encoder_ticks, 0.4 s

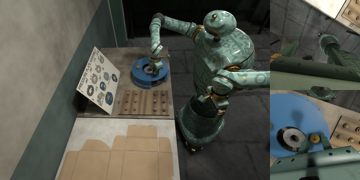R joints 122 26 -105 109 -103 94 -145, 455 -79 87, 0 -1 -100, -27 96 0, 38. L joints 43 137 -14 134 164 -96 50, 284 378 220, 0 0 -100, 0 -100 0, 110. Torso joints 237. Base. Camera 661 785 925, -3 -66 -75, -99 14 -8
3440,2340,851,3290,874,3122,403,38,2540,3602,1893,3568,3917,954,2617,110,237,0,0,2048

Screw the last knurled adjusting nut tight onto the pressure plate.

3440,2341,852,3291,874,3123,409,0,2541,3602,1893,3568,3917,954,2616,110,237,0,0,2048
